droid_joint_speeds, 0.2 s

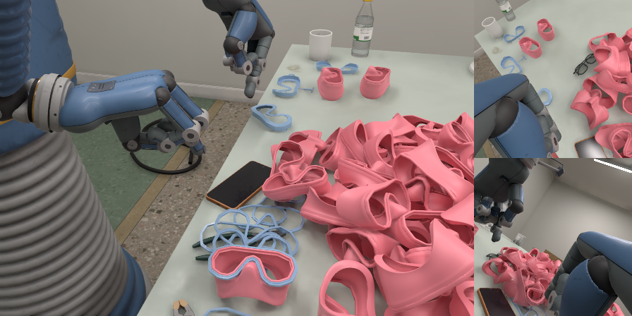R joints 105 1 12 132 -15 97 -18, 560 -83 154, 56 23 -79, 74 29 61, 0, tips 37 70 129, 32 77 198, 11 70 120, -18 65 107. L joints 120 21 38 116 84 52 -13, 594 152 173, 6 -44 -90, -28 -87 41, 0, tips 37 -70 129, 32 -77 199, 11 -70 120, -18 -65 106. Torso joints 341. Camera 816 -658 537, -25 80 -55, 96 28 -2

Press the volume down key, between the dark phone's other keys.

done
